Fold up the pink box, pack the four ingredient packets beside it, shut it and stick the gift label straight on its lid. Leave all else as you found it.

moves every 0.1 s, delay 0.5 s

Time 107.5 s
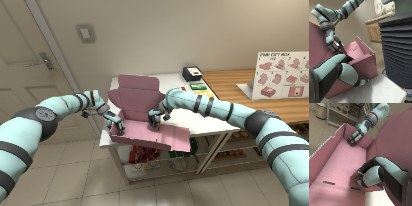C542 R499628347503597477415514551000t513533603i518545603m504545603e580576309 L452633339505590457401509507015t514477605i517450604m504449604e423564299 E492538

Ri499479488 L498496500500503500500t502474490i500513495m500506498
Rt505533479 L499494499500502499500m500505498
L500494497499500497500t501479492i499507498
L500496495498498496500t503470485i498514494m500505498
L500497495498497495500t504466481i498516491m500506497
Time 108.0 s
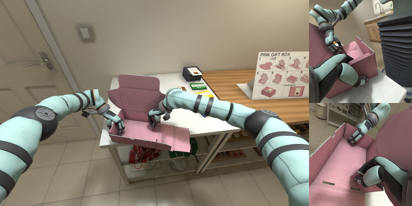C542 R499628347503597477415515551000t514534603i517544603m505544603e581576308 L452633340503591459401508511010t514473604i517452604m504450604e424563299 E492538

L499497496499497495500t504463478i498519489m501509496
L499498497499497494500t504461477
L499498498498497493500i497519490
L499498498498497493500
R500500501 L501499493498495495500t505463477i499521488m499509495
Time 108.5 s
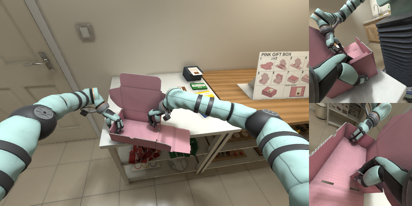C543 R499627346503597477415514551000t514534603i517544603m504543603e581575308 L452631339506591458401512511004t514472604i520456603m503454603e424563298 E492538

R500500502 L504499487499492498500
R499500503 L507498482499489499500
R498500503 L508498481499488499500
R498500503 L508497483499489498500e474489490
R499500504 L509498485499489498500
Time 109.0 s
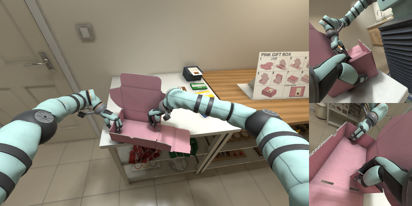C543 R500628346503597476415515551000t514534603i517544603m504543603e581575308 L452631339517589458402521506004t514470604i518455604m504453604e421564297 E492538

R499500504 L510498486499489499500
R499500504 L510498486499489499500
R499500502 L509498488499491499500
hold
L501499498500499499500
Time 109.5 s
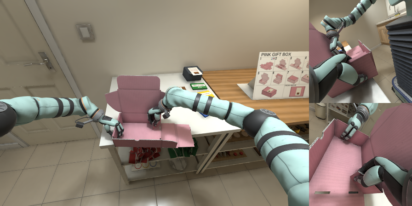C543 R499627349503597477415515551000t514534603i517544603m504543603e580575308 L456631330525589462403521486004t513470604i517455604m503454603e405553292 E492538

hold
hold
R500503497505501501500t505529483i499483491m500492496 L501503500500501501500t505467482i499519490
R500505495510501502500t504527485i499484492m500493496 L502506501500502503500t504470484i500517491m501508496
R501504495507501501500t504525487i499486493m500494496 L503506501499503505500t504471485i499515492m501507496
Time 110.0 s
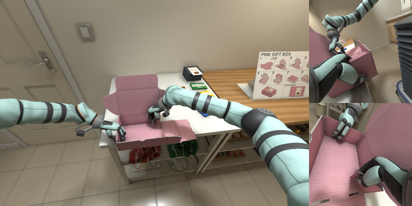C543 R499627351503597477415514550000t513534603i517544603m504543603e579575309 L460630326529589465406521475003t513470604i517454604m503453604e399550289 E492538

R500503497t504523488m501494496 L503506501498503507500t504473487i499514493m501506497
Rt504522489i499487493 L503507501497503507500t504474488
Rt504521490i498488494m501495497 L503508500496503506500t502475489i496513494m501505498
L502508499496503504500i494511495
Rt504520491 Lt501474488
hold
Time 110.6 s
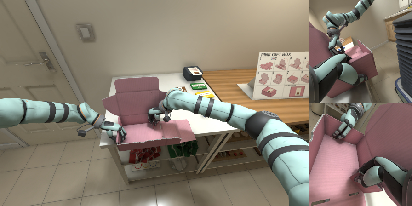C542 R500628350502599488415508552000t513534603i518544604m503543603e582577308 L460632327524591465404517478004t513470604i519454604m502453604e402549292 E492538

hold
Rt504520491 L501508500497501500500t500478491i498509496m500502499
L500509501496501500500t500481493i498507497
L500510501496500499500t500482494m500501500
L500511501496500499500t499484494i499506497
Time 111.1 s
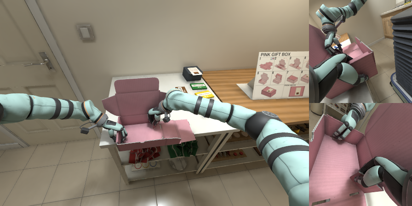C542 R499628350502599487415508552000t513534604i516544603m503544603e582577308 L460632328517592463402510480004t515471604i519455604m503454603e405548293 E492538

Lt499484495i500505498
Lt499484495m501500500
Lt499485495i500504498
hold
Rt504518492i500490495m500496497 Lt499489497i500503499
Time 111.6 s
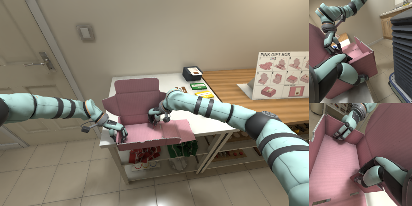C542 R499628351502599488415508552000t513534604i516544603m503544603e581577309 L460633328516591461402509481005t516472605i517455604m503454603e406549295 E492538

Rt504515494i500492496m500496498 Lt499496499i500501500
Rt504513495i501493497m500497498 Lt499500500
R499500501t504512496m501498499 Lt500499500i500501500
R499499501t504511496i500494498 Lt500499500i500499500m500499500
Rt503510496i499495498 L498509498t500499499i500498500m500498500
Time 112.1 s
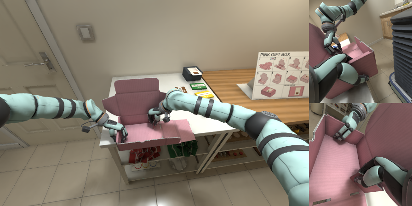C542 R499628351502599488415508552000t513534604i516544603m503544603e581577309 L460633329516591462402509482006t516473605i517455604m504454604e406549295 E492538

Lt499500499i500496500m500497500
Rt502509497 Li500497500
hold
L497509498
L497510498t499498499
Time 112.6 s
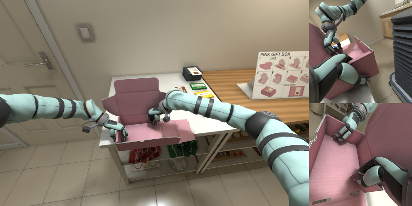C542 R499628350502599487415508552000t514533604i517544604m504544603e581577308 L460633329516591462402509481010t517476606i517455604m504453604e406549294 E492538

Rt503509497
hold
Lt499497500
hold
hold
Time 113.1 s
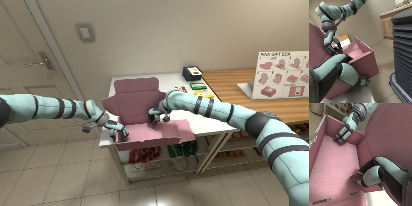C542 R499628350502599487415508552000t514533604i517544604m504544603e581577308 L460634329516591462402509481013t516477605i517452604m504451604e406550294 E492538

Rt501505498i500498499m500499499 Lt498502500i500493501m499493501
Rt501500500i500499500m500499500 Lt497503499i500492501m499492501
Rt500499500i500501500m500501500 Lt496503499i500492501
hold
R498500500500500500500 Lt499500500m500498501
Lm500498501
R501497500500496501500t500498500i500503500m500503500
